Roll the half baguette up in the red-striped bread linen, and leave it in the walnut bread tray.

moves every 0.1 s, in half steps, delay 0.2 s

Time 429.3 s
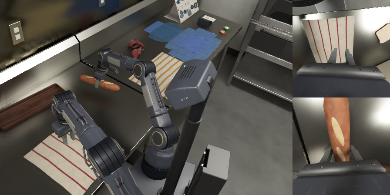C542 R451775569483598505475500403057e517693514 L437737430500600499428500430026e482669368

R475496391498466501497e510476480 L462518503500532500500
R478498394499466498497 L462518503500532500500
R479498396499466498497 L462518503500532500500
R479498393500468500497 L464518502503530500500
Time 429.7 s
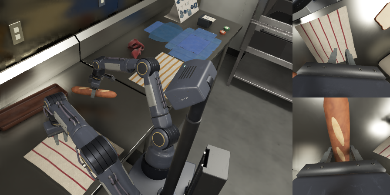C542 R446775546482598500500500400057e519686509 L428741431500600499414500449026e476673371

R479496393500468500497 L464520502503530500500
R479496393500466500497 L464518502500532500500
R476498393498466501497 L461518505500532500500
R478498394498466501497 L461520505501530502500
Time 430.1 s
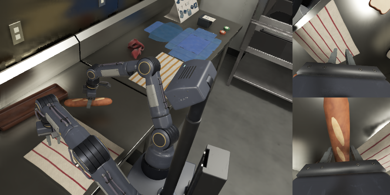C542 R441775523483599496524500403057e519683504 L420745432500600500404500471026e470677374

R479496393500466500500 L464520505501532502500
R479496393500468500500 L464518502500532500500
R478498391500468500500 L462518503500532500500
R478498394500468500500 L462518503501530502500
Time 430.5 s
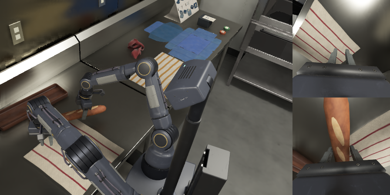C542 R436775501485598492548500412057e515681500 L412749434500600500400500495026e464682377

R479498396500466500500 L464518505501530502500
R480502397500466500500 L462518503500532500500
R482510406500470500500 L464520505500532500500
R485520421498474501500 L464518505501532502500
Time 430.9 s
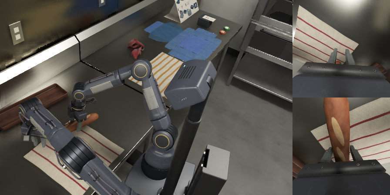C542 R432775478487599489568501427057e508682495 L403754435500600500402500518026e458688380

R489532436498478501500 L464518505501532502500
R492540456500482500500 L464518505498530501500
R495540471500488500500 L466518505500528500500
R498532484500494500500 L471514505501524502500
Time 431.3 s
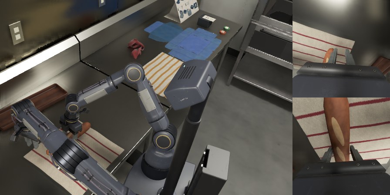C542 R428781462490598486581500441057e499686492 L395758436500600500409500540026e452696384

R501520492 L480510500501518502500
R503508498 L490504500500510500500
hold
hold
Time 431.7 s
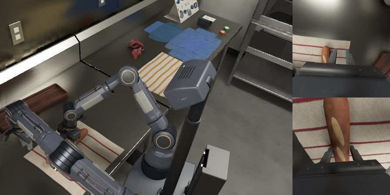C542 R428787459490599486583500444057e496688491 L389761437500600500416500555026e449701386

hold
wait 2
R501500502 L504498499
hold
R501502502
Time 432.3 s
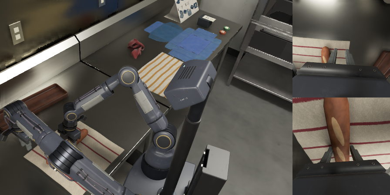C542 R428787459490599486583500444057e496688491 L389761437500600500417500555026e449701386

L503498498
hold
hold
R502498499
hold
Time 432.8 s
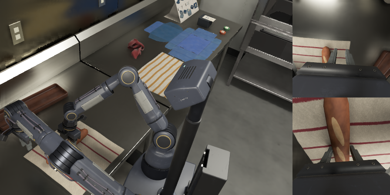C542 R428787460490599486583500444057e496688491 L389761437500600500417500555026e449701386

hold
hold
hold
R502498499500500500516
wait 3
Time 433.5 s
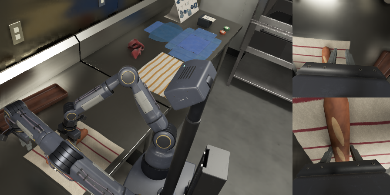C542 R428787460490599486583500444057e496688491 L389761437500600500417500555026e449701386

hold
hold
L503500500
R503488500 L505506506
R504472505 L505514514
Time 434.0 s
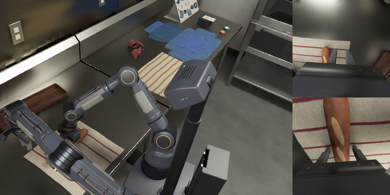C542 R428787460490599486583500444073e496688491 L389761437500600500417500555026e449701386

R503452510 L508526527
R499444518502500499460 L509536536
R493450540506498495460 L511542542
R484462565511498492460 L511544544500502503500
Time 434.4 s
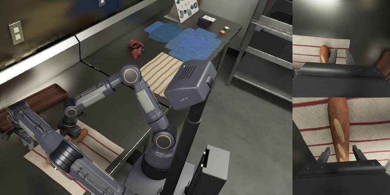C542 R428779462491599486583500444073e500686492 L390766442501600500417500555026e448704390

R477480585516500491500 L511544544
R474494598516500491500 L511544542
R475510597512500493467 L509540536
R480524586509500496500 L507536525
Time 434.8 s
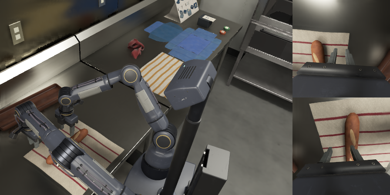C542 R423774479497600496583500445045e498688493 L392776452500600500417500556026e448710397

R486540571 L506534515
R492548549502500499500 L504532505
R497548525 L503528500
R499542508 L503526498
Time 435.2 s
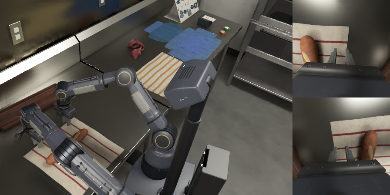C542 R419782495500600499583500445026e493695497 L393784456499600500417500556026e448715400

R500530500 L502518496
R502518499 L502512496
R502508499
L502500499
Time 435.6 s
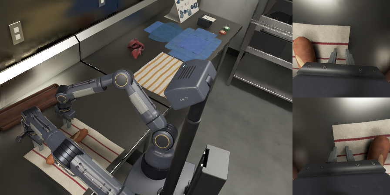C542 R418789496500600499583500445026e491698498 L393789456499600500417500556026e447716400

hold
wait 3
R502496496
hold
hold
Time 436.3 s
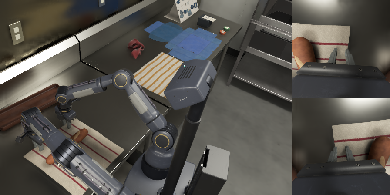C542 R418789496500600499583500445026e491699498 L393789456499600500417500556026e447716400

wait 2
R500504497 L500502497
R500508497 L502506496
R502506499 L503508498
R503506498 L502506499
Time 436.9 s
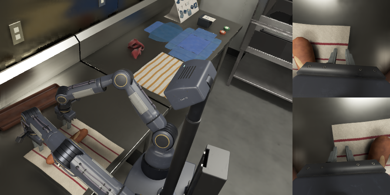C542 R418790496500600499583500445026e490699498 L392789456499600500417500556026e447717400

L502506499
R502504499502500499490 L502506499500500500490
R502504499502500499490 L502504499500500500490
R503504498500500500490 L503504498500500500490
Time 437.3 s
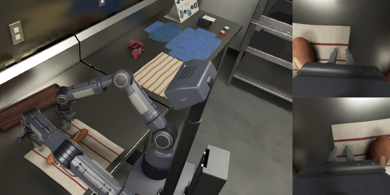C542 R418790496500600500583500445026e490699497 L392790456499600500417499556026e447717401

L503504498500500500490
R503504500500500500492 L503504498500500500492
R503502500500500500492 L502504499500500500492
L502504499499500498492
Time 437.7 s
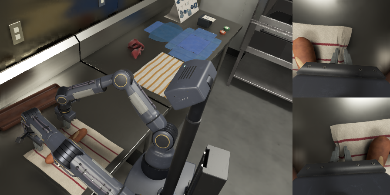C542 R418790496499600500583501445008e490699497 L392790456499600500417499556015e447717400

R502504499500500500495 L503504498
L503504498500500500500
hold
hold
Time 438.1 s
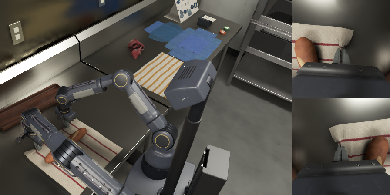C542 R418790496499600500583501445002e490699497 L392790456500600500417500556006e447717401

R503502498
hold
R502504499
hold
hold
hold
hold
R502502499
hold
hold
R502504499
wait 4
R502502499
L503506498
R502504499
L503504498
hold
hold
R502502499
hold
hold
R502504499
hold
hold
hold
L503506498
R502502499
L503504498
R502504499
hold
hold
hold
R503502498
hold
R502504499
hold
hold
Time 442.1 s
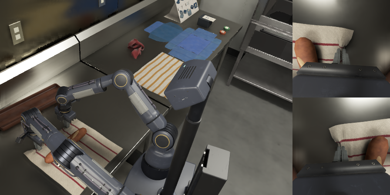C542 R418790496499600500584501445002e491699497 L392790456499600500417499556006e447717400

hold
R508494497 L508496494
R514484492 L513486490
R522466486 L521466484500500500495
R529450478500502497500 L529452478
R538446474 L536446475
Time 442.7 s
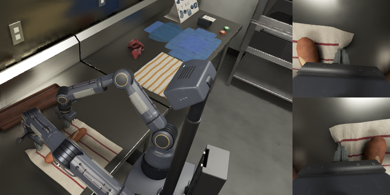C542 R420788495500600500583500445002e493695497 L394788455500600500417500556005e448712398

R543450470 L541450471499500498500
R547456467 L547456467
R551468464 L551468464
R554482462 L555482461
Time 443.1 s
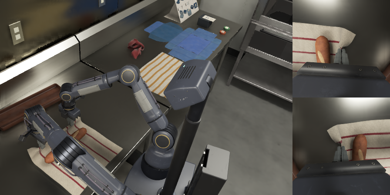C542 R428777490500600500583500444002e501687495 L402777450500600500417500556002e452699390

R557496459 L558496461
R557508462 L555508461
R549514465 L551514464
R538514474 L539514473
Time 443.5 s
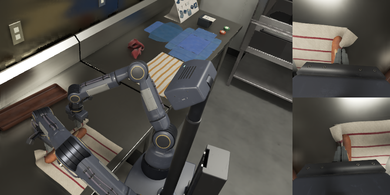C542 R440774482501600500583500444002e510680493 L413774442500600500417500556002e457689381

R525510483500500500514 L524510482500500500514
R514504492 L513506490
hold
hold
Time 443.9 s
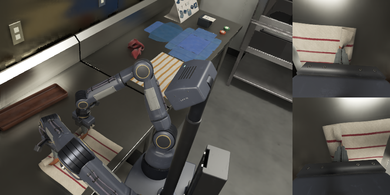C542 R447777477501600500583500444002e512678493 L420777437500600500417500556003e460685378

hold
hold
hold
R508498494496500501500 L508498494502500496500
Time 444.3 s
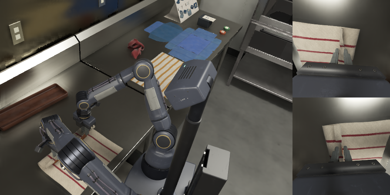C542 R447777477501600500583500444016e512678493 L421777437500600500417500556016e460685378

R514494489491500502540 L516494491505500494540
R519486486486500501540 L522486489509498488540
R518478487479502498540 L521478492512498483540
R508474494472502496540 L513474498517498477540
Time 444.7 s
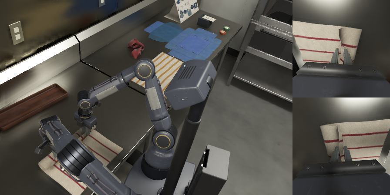C542 R449776475500600494583497444016e515678494 L423776436505600503417502555024e460685374

R497472502471502495540 L506472508519498476537
R488476507468504491531 L499478518519498473500
R482480506467504490500 L496488528519498473500
R475488507469504489500 L492504536519496473500
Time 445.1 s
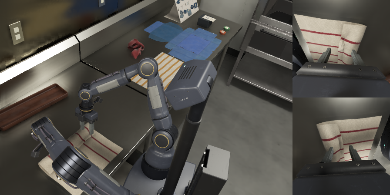C542 R449770475504596473581481445066e517680499 L424771438522596517417510555075e456687369

R472492506472506489500 L493512543521496474500
R469496506472506489500 L492516546519496476500
R474496505474506489500 L491514542516496478500
R480496503478506491500 L494512532514496482500
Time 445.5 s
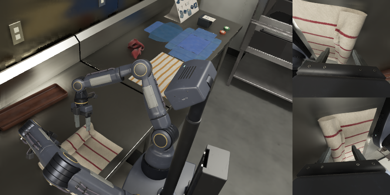C542 R443769477511587452577462448068e509688505 L422773446539587531418517555075e447698371

R487496502486504495500 L496506518510496490500
R494498499 L500502507506498495500
R500498497499500498500 L501500502
L502500499500500500500
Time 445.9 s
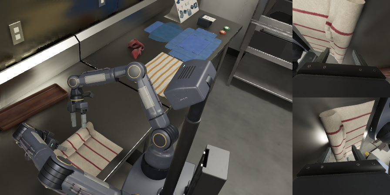C542 R439768478513581442573453451068e505694508 L421775451546580538419521554075e443704372

R502500499500500500500 L502498499
R500500500498500501510 L502500499
R498500497497502502500 L508506501
R492500493494504502500 L515516504
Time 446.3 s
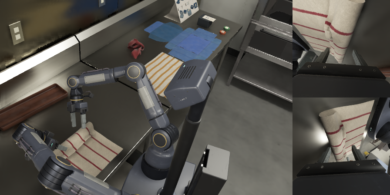C542 R439768478514580442573452451068e505694508 L421775452546580538419521554075e443704372

R486502491488506501500 L522526509
R482504489486508501500 L524532512500500500497
R479506488484510502500 L525534513500500500497
R480504487485508504500 L522530513
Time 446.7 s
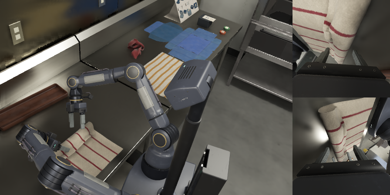C542 R436769476510576436572449452078e503697509 L425780454546580538419521554075e443705373

R484504489487506502500 L517524510
R490502493491506502500 L512514506500500500497
R495500496496504501500 L507506502
hold
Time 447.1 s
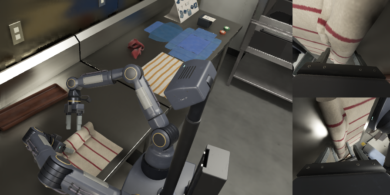C542 R432770474506569428570446453078e502701512 L428786456546580538419521554069e442707375

hold
L500498497500500500497
L502498499500500500497
L502500499500500500497
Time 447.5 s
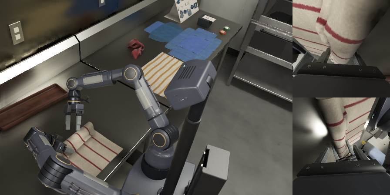C542 R432770474505569428570446453078e502701512 L428786456546580538419521554066e442707375

hold
L500498497500500500497
hold
L502498499501500502497
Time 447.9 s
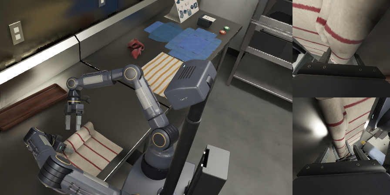C542 R432770474505569428570446453078e502701512 L428786456547580538419522554061e442707375

hold
L502498499500500500497
hold
R502500496 L502498499501500502497
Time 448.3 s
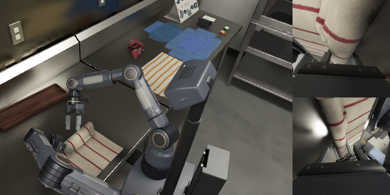C542 R432770474505569428570446453078e502701512 L428786456546580538419521554058e442707375

R504506495 L503498498505500506497
R505514494499500498500 L505498496511500514497
R507518492498500497500 L506498495515500524500
R508516491498500497500 L508498494520500530500
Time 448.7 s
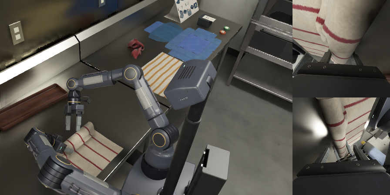C542 R432772474506569428569445453078e502701512 L428786456542581541418515555058e443705373

R508510491498500497500 L510498493523500533500
R508504491498500497500 L510498493523500533500
R510504487498500497500 L510498493523500533500
R511506482498500497500 L510498493521500532500
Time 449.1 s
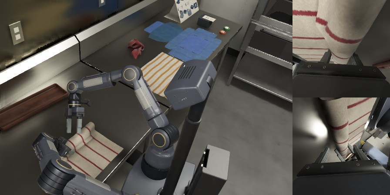C542 R434774472507567426568442454078e501703512 L430785455523581553417487555058e447698363

R512512473498500497500 L510496493521500532500
R513516468496500495500 L508494494523500533500
R514518462 L508490494523500533500
R515516461498500497497 L508488494523500533500
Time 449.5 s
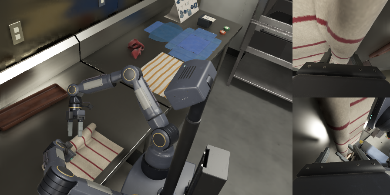C542 R436777467509565425566440456078e501703512 L431784454504575566424460551058e449695355

R515512464498500497497 L508488494523500533497
R513510468498500497500 L508488494523500530497
R511506474498500497497 L506490495519500526500
R508504484499500498497 L506490498514500519500
